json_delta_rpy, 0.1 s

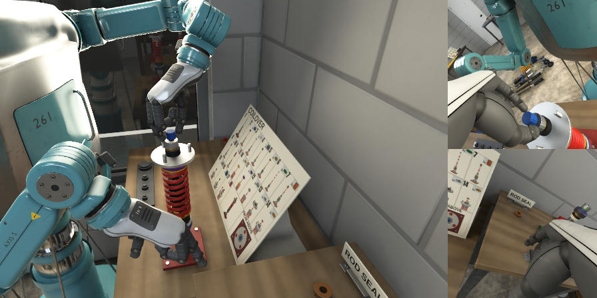R 439 -220 920, 0 14 -99, 100 -4 0, 72, tips 15 -12 123, 16 105 124, 6 44 74. L 400 -21 1054, 0 0 -100, 57 82 0, 15, tips 15 -25 125, 16 -68 125, 6 -43 72. Base. Camera 573 -535 1329, -10 85 -51, 99 12 0

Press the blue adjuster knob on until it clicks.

{"left": {"position": {"x": 0.0, "y": 0.1, "z": 4.5}, "middle": {"middle_x": 0.0, "middle_y": 0.2, "middle_z": 1.2}}}
